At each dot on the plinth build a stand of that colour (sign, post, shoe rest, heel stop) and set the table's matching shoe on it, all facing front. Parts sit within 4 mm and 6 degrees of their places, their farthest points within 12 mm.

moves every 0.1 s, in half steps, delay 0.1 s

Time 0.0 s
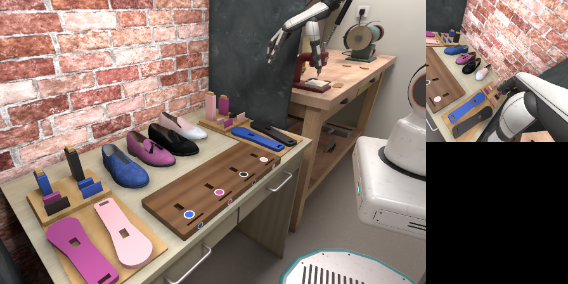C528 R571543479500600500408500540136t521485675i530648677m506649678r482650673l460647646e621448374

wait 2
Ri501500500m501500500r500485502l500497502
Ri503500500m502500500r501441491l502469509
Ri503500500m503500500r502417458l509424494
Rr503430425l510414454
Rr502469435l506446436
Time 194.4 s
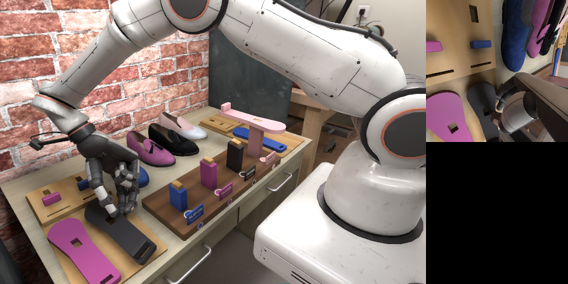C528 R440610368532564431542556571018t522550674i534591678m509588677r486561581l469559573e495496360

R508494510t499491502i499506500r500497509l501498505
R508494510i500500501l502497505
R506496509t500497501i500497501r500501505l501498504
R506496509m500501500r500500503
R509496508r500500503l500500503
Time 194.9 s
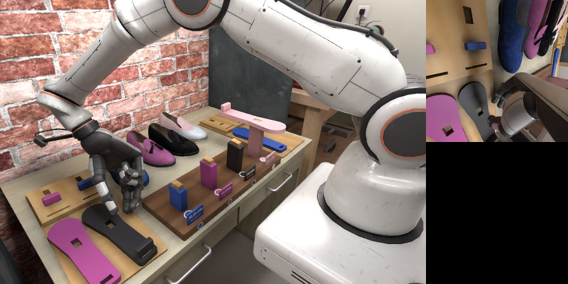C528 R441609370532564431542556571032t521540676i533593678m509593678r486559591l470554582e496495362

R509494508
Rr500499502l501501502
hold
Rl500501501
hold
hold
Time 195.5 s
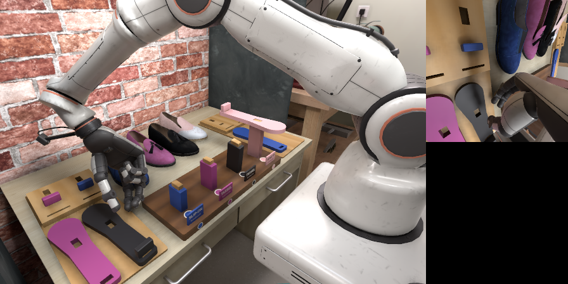C528 R442609371532565431542556571032t521540677i533593678m509593678r486557594l469556585e497494362

hold
R504498501
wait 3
R502478498504490501500t500497500i500503500m500503500
R503462495509478504500
R507462479521456515500
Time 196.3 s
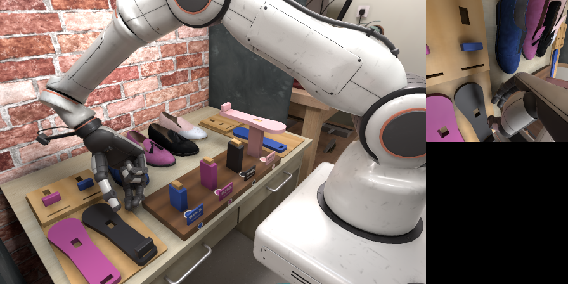C528 R442606371535566434538555574035t521538677i533594678m509595678r486557594l469556585e498491360

R517474459530436521500
R529484439531436525500
R540492429529442527500
R546494426527442528500
R548494426524440532500
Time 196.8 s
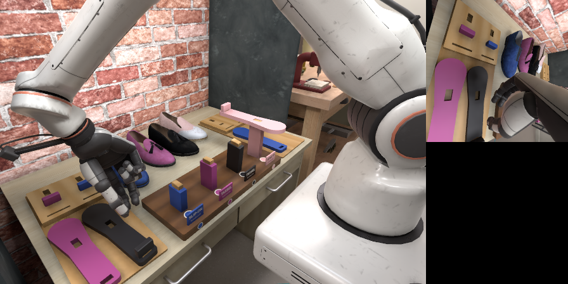C528 R449603360544587476481534592038t521537677i533596678m509596678r486557594l469556585e515467339

R552492429519438535500
R556492430512438537500
R552492439507444534500
R543496454503458525500
R529498471501474516500
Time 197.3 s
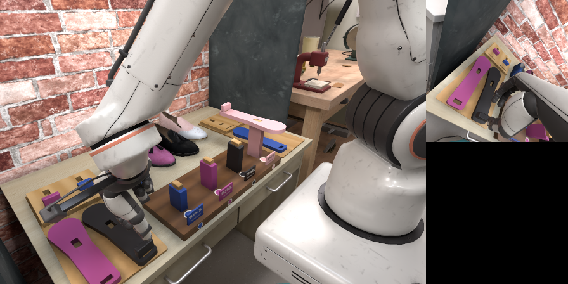C528 R460601343516598509428506569038t521537677i533596678m509596678r486557594l469556585e540453331

R513500488498490508500
hold
hold
hold
R502498502500500500500
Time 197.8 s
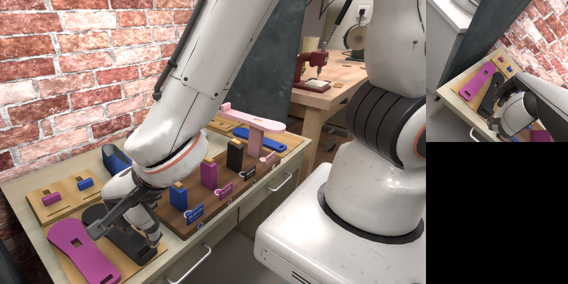C528 R462602341510599510422502563038t521537677i533596678m509596678r486557594l469556585e543453331

Rt500502500i500497500m500499500
R500508500t500506500i500494500m500496500
R498520502i500494500
R498526502t500505500i500494499m500496500
R499528504t500504500i500494499m500496500
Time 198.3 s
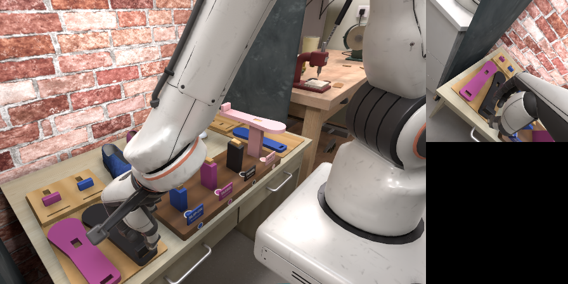C528 R461605341511599510422502563027t521542677i533589678m509592678r486557594l469556585e539454330

R502526502t500504500i500495500m500496500
R502520500t500504500i500496500m500496500
R502512500t500504500i500496500m500496500
Rt500504500i500501500m500496500
Rt500504500m500496500
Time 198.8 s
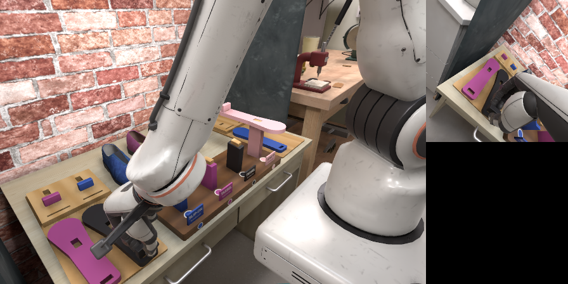C528 R461610341510599510422502563015t522548677i533583678m509586678r486557594l469556585e534456329

Rt500499500m500496500
Rm500496500
Rt500504499i500498500m500499500
Rt501516496i499493498m500495497r500500497l501500497
Rt502526491i498488496m499491495r500500496l501501496
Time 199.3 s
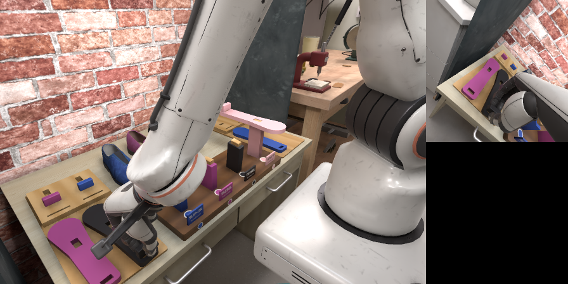C528 R461610341510599510422502563011t522551676i533584678m509583678r486557593l470556584e534456329

Rt502527490i498487495m499487493r500500496
Rr500500496l501501496
Rm500486494r500500496
Rr500501496l501501497
Rm499487494r500501496l500501497
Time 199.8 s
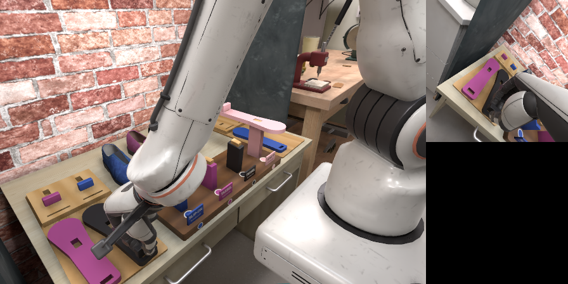C528 R461610341510599510422502563009t522552676i533583677m510583677r486557586l470557578e534456329

R500498502
Rr499501496l500501497
hold
Rr499501497l500501497
hold
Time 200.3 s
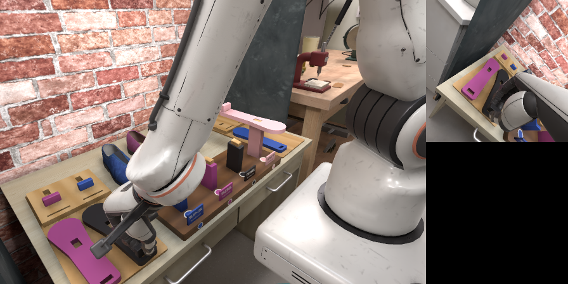C528 R461610341510599510422502563009t522552676i533583677m509583677r486558581l469559574e534456329

R502502500r500502498
R502508500500500502500
R504514501
R504520501500498502500
R506524501
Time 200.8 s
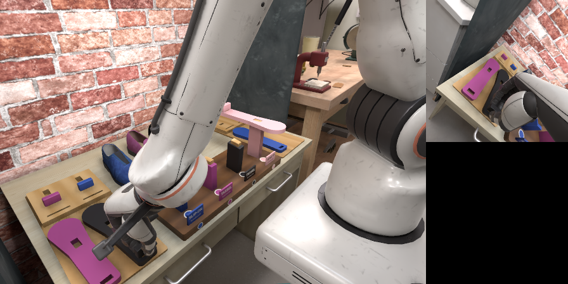C528 R461612341508599510422500563009t521551676i533582677m508582677r486560580l469559572e533457328

R508526502500498502500t503528490m500489496r500501499
R508532500
R508538500500498498500
R508542500
hold
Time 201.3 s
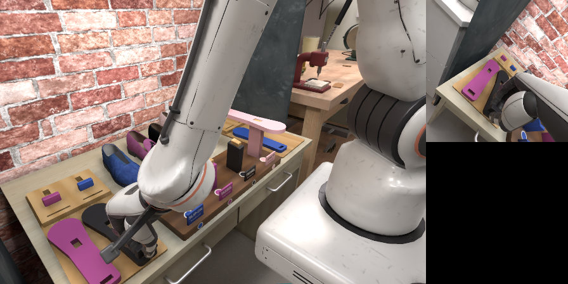C528 R460612341504599510422497562009t520549677i532579675m509580676r486561579l469559572e532457328

hold
R506512499501498496500
R502488500500500498500
R498484502500500500500
hold
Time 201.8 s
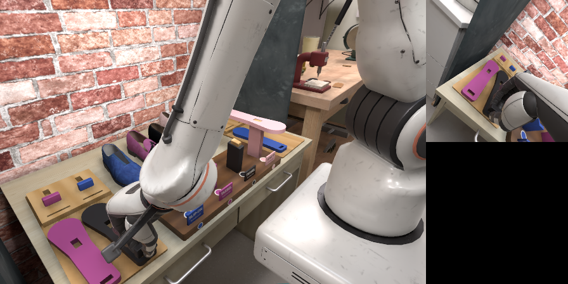C528 R460610341503599510422496562009t521551677i533581677m510581677r486561579l469559572e534456329

hold
R502498500
Rt502521493i499491498m499492496
R502504500t501507498i500497499m500497499
R502510500t500499500i500501500m500501500
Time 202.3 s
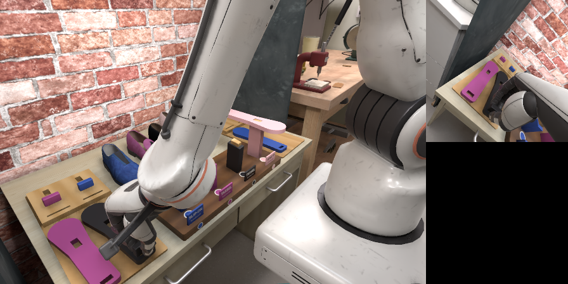C528 R460611341504599510422497562010t521550677i534581677m509582677r486561579l469559572e534456328

R502508500t500499500m500501500
Rt500499500i500502500m500502500
R502496502498500500500t500499500i500503500m500502500
R502490502496500501500t500497500i500504500m500503500
R504478501493500505500
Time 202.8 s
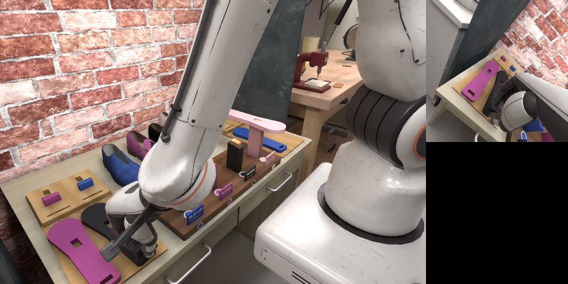C528 R460611341503600508422497562016t521547677i533585677m510585678r486561579l469559572e534456329

R506470501489500506500t500497500i500501500m500502500r500499502l500499502
R505468503489500506500r500496504
R503472503489500504500t500500499i500500501r500497509l501497507
R502484500493500503500m499501500r500499506l501498505
Rt501501500i500501501r500500504l501497505
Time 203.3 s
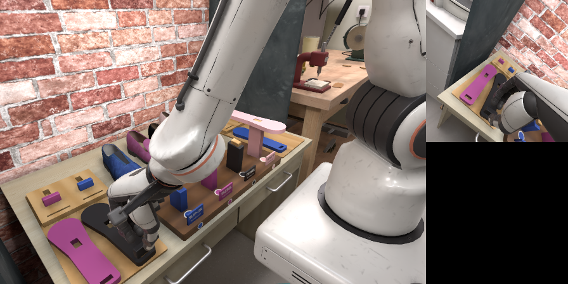C528 R460604341499600500422499562020t521545676i533587678m509587678r486557587l469556578e544452333

Rr500500503l501498504
hold
Rt500503500i500497500m500498500r500500505l500501504
Rt500506500i500495500m500496500l500501503
Ri500495500m500496500
